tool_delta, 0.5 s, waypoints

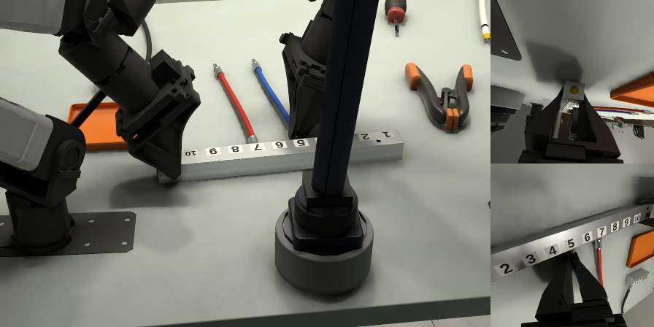R 62 557 858, -40 92 -5, -90 -40 -15, 10. L -95 561 799, 62 78 10, -16 0 99, 30. Camera 578, 0 58 82, 100 1 0

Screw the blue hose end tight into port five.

R500505502586500499496 L500500500500500500490
